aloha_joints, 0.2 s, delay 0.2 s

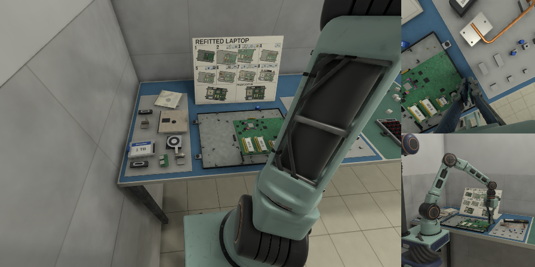R joints 19 22 -30 107 13 55 -40, 357 -315 911, 0 0 -100, -26 -97 0, 4. Torso joints 269. Base. Head -6 52. Camera -5 127 1398, 61 -6 -79, -10 -99 0
[0.333, 0.385, -0.528, 1.863, 0.232, 0.958, -0.701, 0.03, 0.269, 0.000, 0.000, 0.000, -0.104, 0.908]

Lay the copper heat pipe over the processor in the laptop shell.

[0.373, 0.508, -0.575, 1.690, 0.310, 1.043, -0.473, 0.07, 0.269, 0.000, 0.000, 0.000, -0.103, 0.907]
